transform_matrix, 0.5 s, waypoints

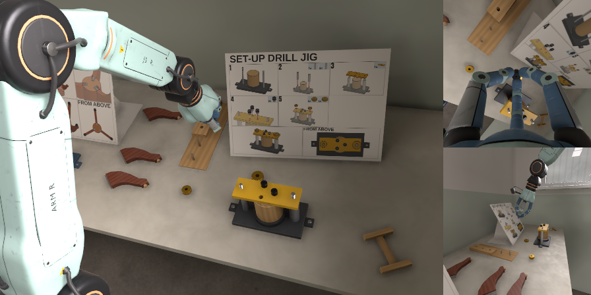R 507 -31 211, 40 -2 -92, 20 -97 11, 11, tips 0 -15 146, 11 6 147, -12 6 146. Base. Camera -103 -388 904, 57 33 -75, 32 -93 -17
matrix: 0.895 0.201 0.399 0.507 0.228 -0.974 -0.020 -0.031 0.385 0.108 -0.917 0.211; gripper: 0.011; thumb: 0.000 -0.015 0.146; index: 0.011 0.006 0.147; middle: -0.012 0.006 0.146
base: 0.000 0.000 0.000

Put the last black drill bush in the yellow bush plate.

matrix: 0.956 0.089 0.281 0.429 0.115 -0.990 -0.077 -0.125 0.271 0.106 -0.957 0.213; gripper: 0.000; thumb: 0.000 -0.007 0.142; index: 0.001 -0.001 0.141; middle: -0.001 0.000 0.140
